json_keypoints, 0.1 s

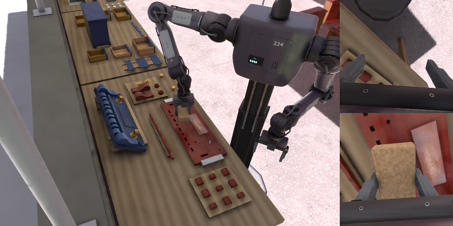R 165 -344 117, 1 0 -100, -55 83 0, 61. L 273 141 155, 0 0 -100, 0 100 0, 110. Base. Camera 1180 87 1137, -65 -33 -68, -46 89 1
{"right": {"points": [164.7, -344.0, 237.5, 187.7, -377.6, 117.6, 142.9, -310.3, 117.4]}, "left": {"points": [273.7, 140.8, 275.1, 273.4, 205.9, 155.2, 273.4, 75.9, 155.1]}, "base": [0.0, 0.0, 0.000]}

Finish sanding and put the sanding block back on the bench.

{"right": {"points": [226.2, -358.3, 230.6, 241.2, -390.6, 110.7, 212.2, -325.9, 110.6]}, "left": {"points": [273.7, 140.8, 274.9, 273.4, 205.8, 154.9, 273.4, 75.8, 154.9]}, "base": [-0.1, 0.0, 0.000]}
